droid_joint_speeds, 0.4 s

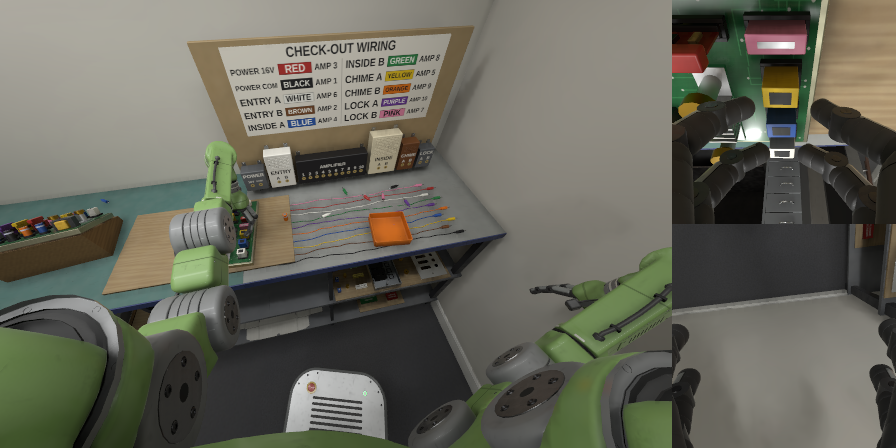R joints 56 -15 87 44 67 -155 -1, 319 -542 127, 0 0 -100, 98 20 0, 126, tips 18 -74 147, 18 74 147, -18 74 147, -18 -74 147. L joints 20 41 41 9 60 -152 145, 539 374 86, -39 -8 -92, 20 -98 0, 37, tips 18 25 146, 18 -28 146, -18 -18 145, -18 19 145. Torso joints 735. Base. Camera 109 7 715, 61 5 -79, 9 -100 0

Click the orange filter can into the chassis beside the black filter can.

[0.00, 0.00, 0.02, -0.01, 0.01, -0.01, 0.01, 0.00, 0.000, 0.000, 0.000, 0.000, 0.000, 0.000, 0.000, 0.000, 0.000, 0.000, 0.000, 0.000, -0.35, -0.01, -0.27, 0.52, -0.35, -0.01, -1.10, 0.74, 0.000, -0.004, 0.002, 0.000, 0.009, 0.000, 0.000, -0.002, 0.002, 0.000, 0.003, 0.001, -0.004, 0.000, 0.000, 0.000]
